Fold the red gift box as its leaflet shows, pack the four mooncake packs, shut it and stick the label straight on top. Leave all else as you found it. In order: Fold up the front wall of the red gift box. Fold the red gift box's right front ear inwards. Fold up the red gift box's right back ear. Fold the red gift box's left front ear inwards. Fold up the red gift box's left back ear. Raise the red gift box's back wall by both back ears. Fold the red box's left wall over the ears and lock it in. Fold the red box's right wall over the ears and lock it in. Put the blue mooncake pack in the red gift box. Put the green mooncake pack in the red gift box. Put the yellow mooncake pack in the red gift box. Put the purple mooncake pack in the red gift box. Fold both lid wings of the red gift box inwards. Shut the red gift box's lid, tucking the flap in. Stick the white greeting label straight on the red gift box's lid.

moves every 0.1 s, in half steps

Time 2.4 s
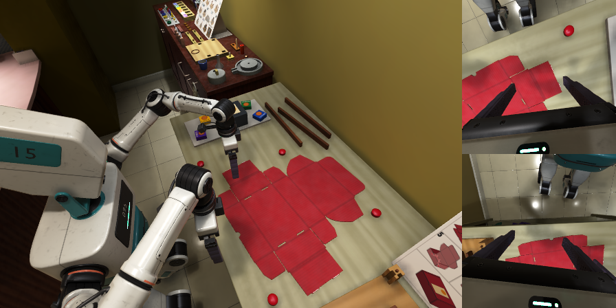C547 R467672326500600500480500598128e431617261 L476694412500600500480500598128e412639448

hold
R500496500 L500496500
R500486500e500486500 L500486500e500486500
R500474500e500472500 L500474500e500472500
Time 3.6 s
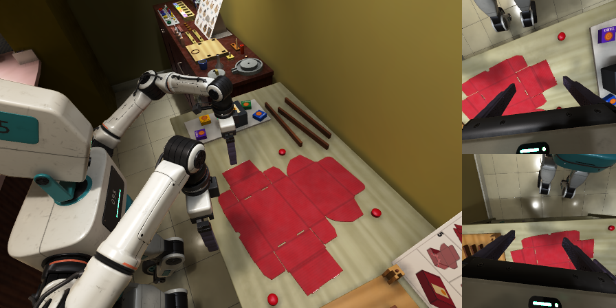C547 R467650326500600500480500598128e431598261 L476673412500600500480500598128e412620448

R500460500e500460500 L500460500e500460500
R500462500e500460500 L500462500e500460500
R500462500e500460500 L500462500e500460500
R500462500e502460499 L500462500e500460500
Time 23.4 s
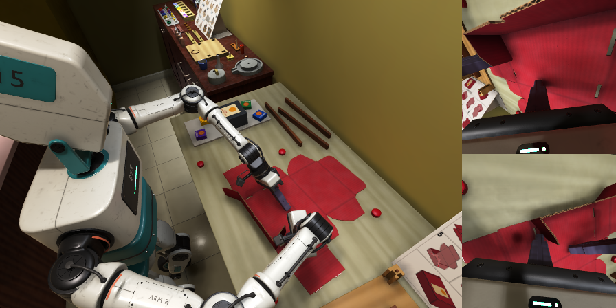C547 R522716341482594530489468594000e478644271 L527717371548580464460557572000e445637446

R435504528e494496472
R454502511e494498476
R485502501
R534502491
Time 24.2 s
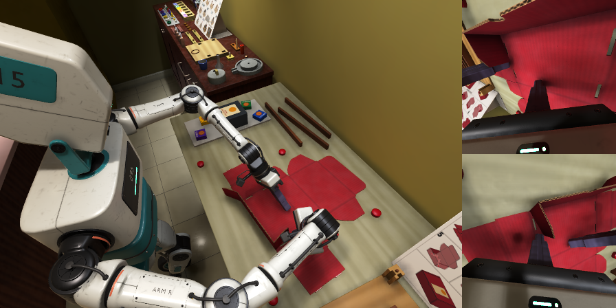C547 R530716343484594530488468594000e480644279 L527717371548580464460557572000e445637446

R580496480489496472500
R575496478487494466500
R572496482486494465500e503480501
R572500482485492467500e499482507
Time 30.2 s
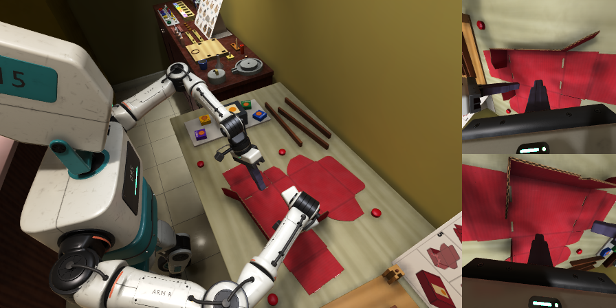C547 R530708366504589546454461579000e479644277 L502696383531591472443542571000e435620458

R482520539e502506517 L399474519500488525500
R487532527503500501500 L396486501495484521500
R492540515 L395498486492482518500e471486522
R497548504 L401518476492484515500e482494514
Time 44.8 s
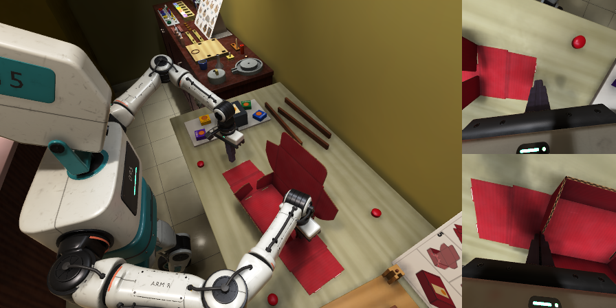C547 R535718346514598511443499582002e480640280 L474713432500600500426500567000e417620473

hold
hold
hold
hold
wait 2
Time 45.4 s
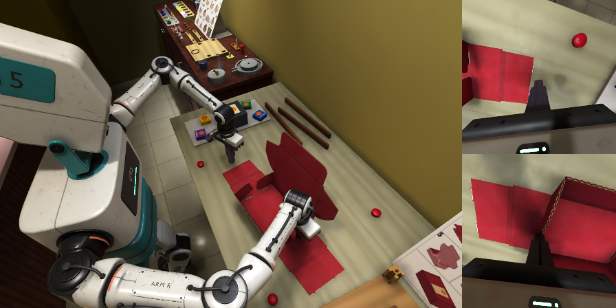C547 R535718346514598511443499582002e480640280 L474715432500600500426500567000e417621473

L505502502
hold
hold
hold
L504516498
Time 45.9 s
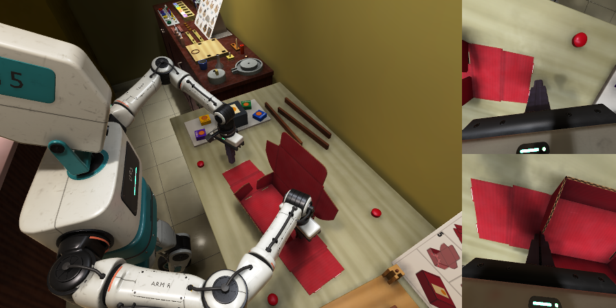C547 R535718346514598511443499582002e480640280 L474715433500600500426500567000e417621473

L505530493
L508526489
L510514490
L513506486
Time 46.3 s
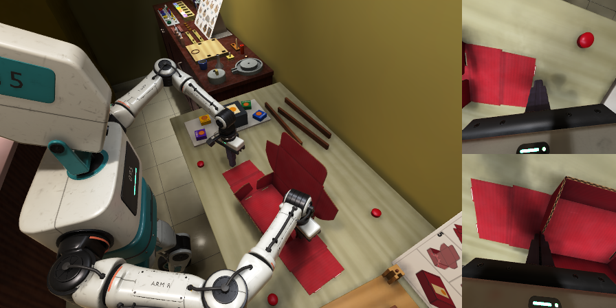C547 R535718346514598511443499582002e480640280 L474719431500600500425499567000e420622472

L514506484
L511504487
L509500491
L509492491497504499500
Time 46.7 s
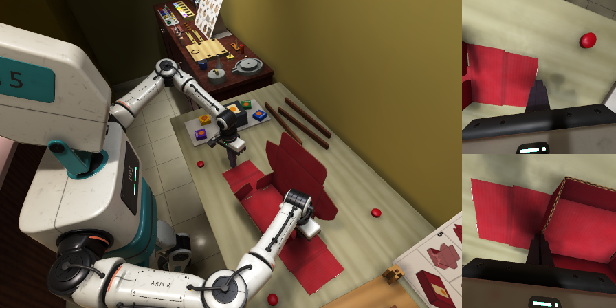C547 R535718346514598511443499582002e480640280 L475719430499600501426499567000e421622471

L510482490497506499500
L512474489497506499500
L515468485496508497500
L518462479496510497500
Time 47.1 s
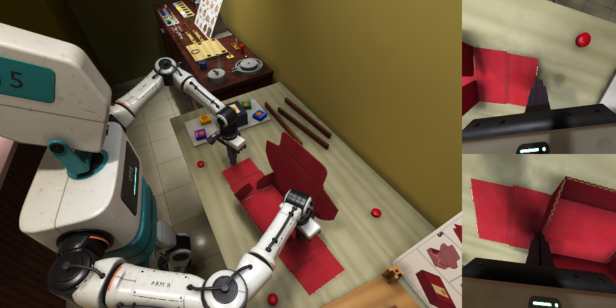C547 R535718346514598511443499582002e480640280 L476714429499600501429498570000e421620471

L523460474497512499500e510476488
L525460466497512499500
L530466459496514497500
L534484453496514497500
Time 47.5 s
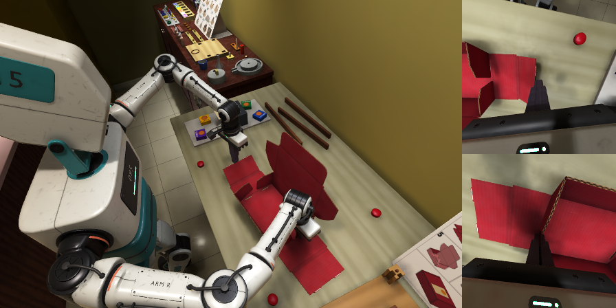C547 R535718346514598511443499582002e480640280 L479705424499600501436498577000e424616467

L536504449495514496530
L530522450488514490500
L521520455477514483540
L518496461470514482540
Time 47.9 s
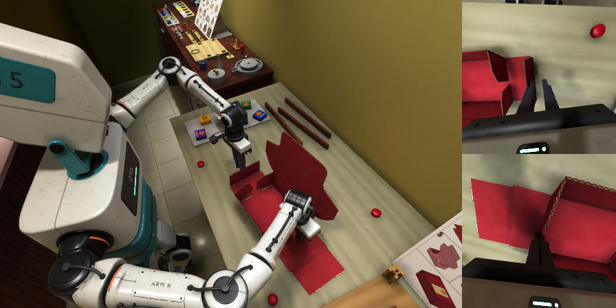C547 R535718346514598511443499582002e480640280 L485706413505600492445509583030e427619466

L521470466470514482534
L525466466470514482500
L526474468471512484506e475514520
L517488482482508492500
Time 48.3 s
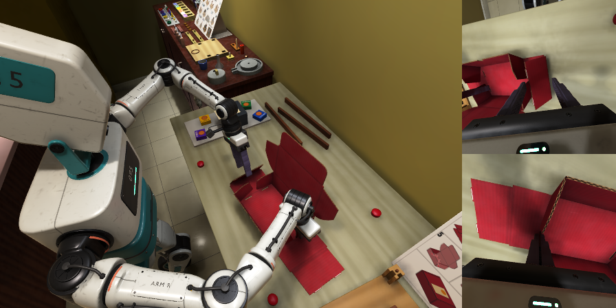C547 R535718346514598511443499582002e480640280 L489700406517594470456535583070e420622472

L510500493492504498500
L517506482492510498500
L531506465488518495500
L539504454497524499500
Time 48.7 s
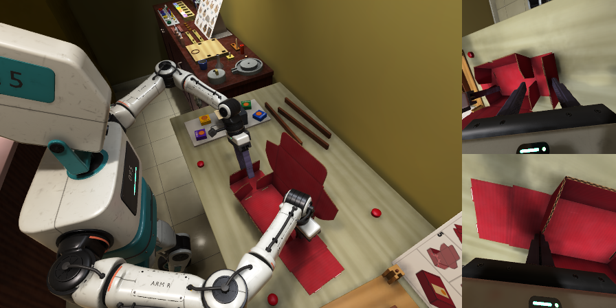C547 R535718346514598511443499582002e480640280 L492700401516591461464542584070e422624471

L543504452512526505500
L540506452523524508500
L537506458529520507500e576470410
L530508471532518505500e562470413
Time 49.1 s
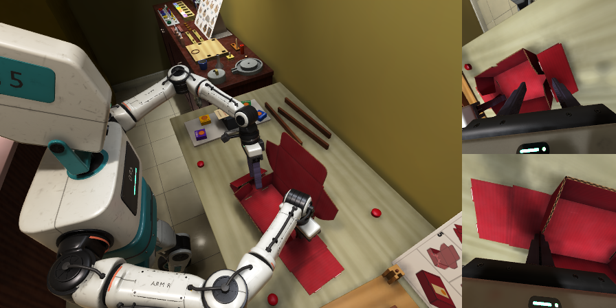C547 R535718346514598511443499582002e480640280 L500700391505596473479528594070e438622455

L523508483534516505500
L516508496529512503500
L511506503522508502500
L510506506517508502500
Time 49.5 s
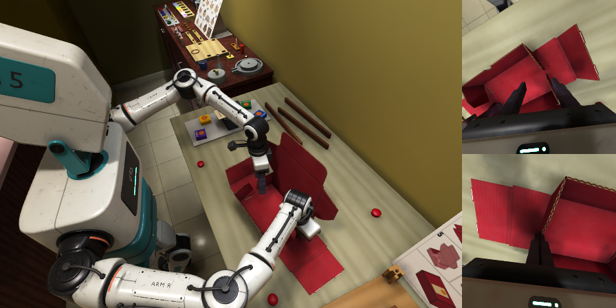C547 R535718346514598511443499582002e480640280 L503701389501600494487506599070e446618441

L509506504517508502500
L505506504520512503500
L503508505523516501500
L501510506528516501500
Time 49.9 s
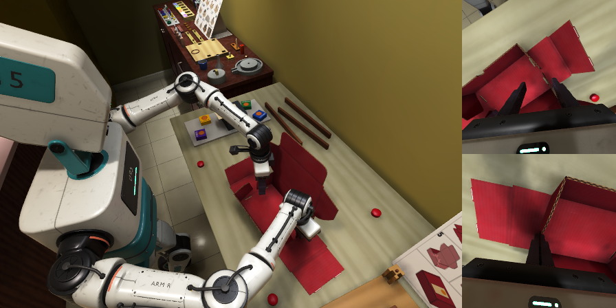C547 R535718346514598511443499582002e480640280 L503701390500600509497491600070e449617433

L501510506532514501500
L503506505534516500500
L502502504535518497500e511490440
L504498503534520496500
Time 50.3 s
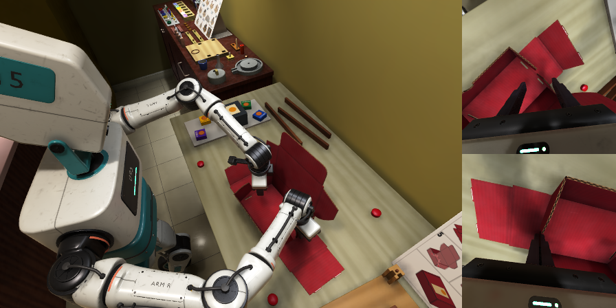C547 R535718346514598511443499582002e480640280 L503702391502595530507470595070e452616421

L503498501532522497500
L503498501529524496500
L504500500527524495500
L504500500522524495500
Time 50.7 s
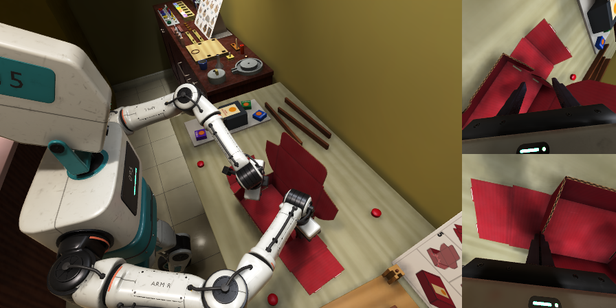C547 R535718346514598511443499582002e480640280 L503701391514584553522446581070e453614411

L506504499518522495500
L512508501510504497500e503516489
L514512504502488499500e507528492
L510510506500488500500
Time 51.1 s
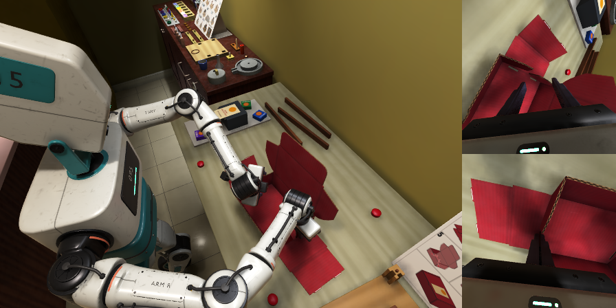C547 R535718346514598511443499582002e480640280 L504702391519579559524438575070e454617408

L505506502
hold
hold
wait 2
L503462501498498501500
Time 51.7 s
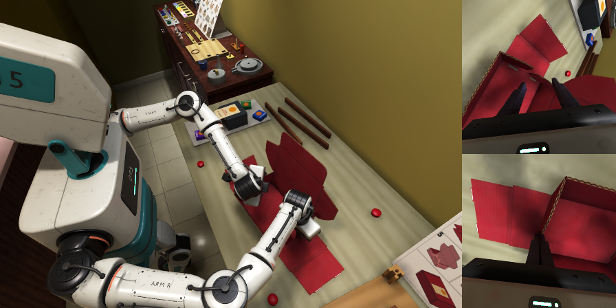C547 R535718346514598511443499582002e480640280 L504702391518579559523438575070e454617407

L497424504495494503500
L480432522486486503500
L462464543479478502500
L454486554475476504500e475470595
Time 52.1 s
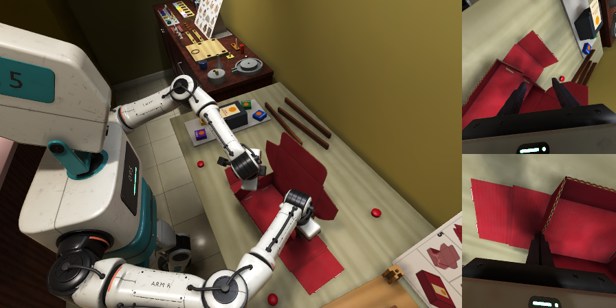C547 R535718346514598511443499582002e480640280 L499689396512584553515446583070e450608419

L452498555475476504500e469480596
L451502553475474504500e465490596
L453504552475474504500e459496594
L458506554475474504500e455500590
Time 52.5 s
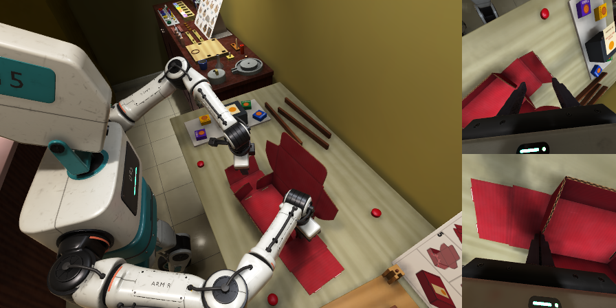C547 R535718346514598511443499582002e480640280 L488688407502593537500463593070e443605440

L461508555476472501500
L466512555479472500500
L472514553481472499500
L476518553480470497500
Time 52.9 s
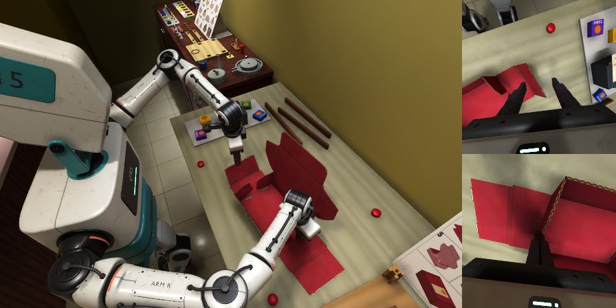C547 R535718346514598511443499582002e480640280 L481689418497597522482478596070e431608458

L480522551480470497500
L481536549482470496500
L482554543484472495500
L488576529486476496500e466538534
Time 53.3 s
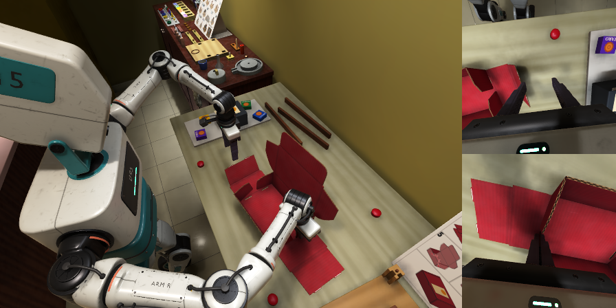C547 R535718346514598511443499582002e480640280 L475695429498600507460493591070e418614471

L494594510490482498500e489538517
L508594489495490498500e515536499
L519582472497494499500e533530485
L528550455e546516471
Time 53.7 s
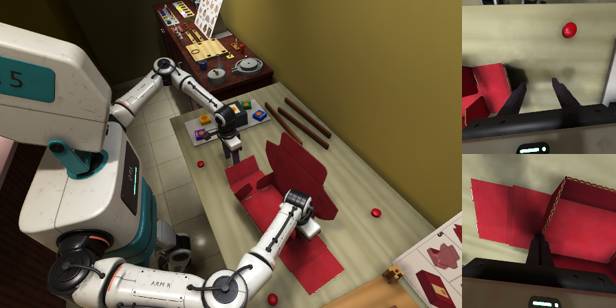C547 R535718346514598511443499582002e480640280 L475716428500600500449500586070e421622471

L533522451e547506466
L523508467
L510504488
hold
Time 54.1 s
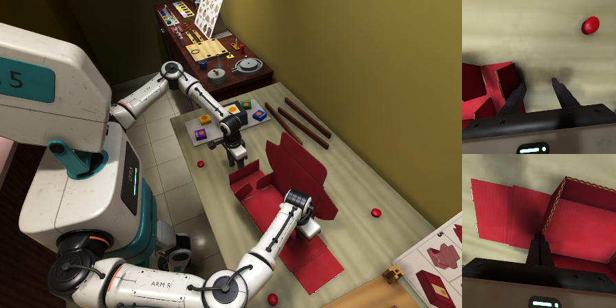C547 R535718346514598511443499582002e480640280 L479719421500600500449499586070e427623467

hold
L508504494
L512502489
L512494489496500497500
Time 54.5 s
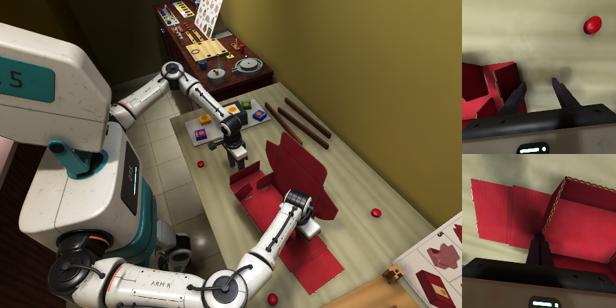C547 R535718346514598511443499582002e480640280 L480719420499600500449499586069e428623466

L510482490490500494500
L515472485483500489500
L519468476475500486500
L525466466468500483500
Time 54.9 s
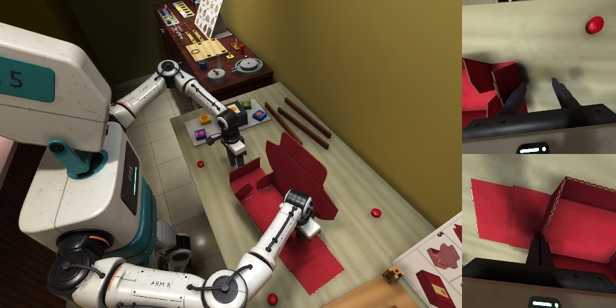C547 R535718346514598511443499582002e480640280 L480714419505600492450509586069e422623471

L531468456467500481500
L535474452467504481500
L535482452471508484500
L532484463475510486500e490516507
